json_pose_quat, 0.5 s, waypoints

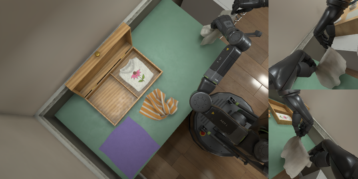R 558 -234 1011, 17 11 -98, 83 52 20, 0, tips 15 43 124, 23 56 127, 6 44 124, -13 47 121, -27 49 109. L 558 -118 1013, 18 -11 -98, -83 52 -21, 0, tips 14 -45 123, 18 -58 126, 4 -46 123, -13 -48 122, -28 -50 109. Base. Camera 506 540 2115, 11 -11 -99, -70 -72 0
{"right": {"position": [0.558, -0.234, 1.011], "rotation": [0.048, 0.482, 0.870, 0.090], "gripper": 0.000, "thumb": [0.015, 0.043, 0.124], "index": [0.023, 0.056, 0.127], "middle": [0.006, 0.044, 0.124], "ring": [-0.013, 0.047, 0.121], "little": [-0.027, 0.049, 0.109]}, "left": {"position": [0.558, -0.118, 1.013], "rotation": [0.051, -0.482, 0.870, -0.092], "gripper": 0.000, "thumb": [0.014, -0.045, 0.123], "index": [0.018, -0.058, 0.126], "middle": [0.004, -0.046, 0.123], "ring": [-0.013, -0.048, 0.122], "little": [-0.028, -0.050, 0.109]}, "base": [0.000, 0.000, 0.000]}

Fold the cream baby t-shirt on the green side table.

{"right": {"position": [0.560, -0.224, 1.014], "rotation": [0.039, 0.423, 0.901, 0.087], "thumb": [0.019, 0.076, 0.105], "index": [0.019, 0.032, 0.116], "middle": [0.005, 0.037, 0.120]}, "left": {"position": [0.546, -0.113, 1.016], "rotation": [0.051, -0.541, 0.836, -0.083], "thumb": [0.020, -0.078, 0.104], "index": [0.020, -0.036, 0.116], "middle": [0.005, -0.040, 0.119]}, "base": [0.000, 0.001, 0.000]}
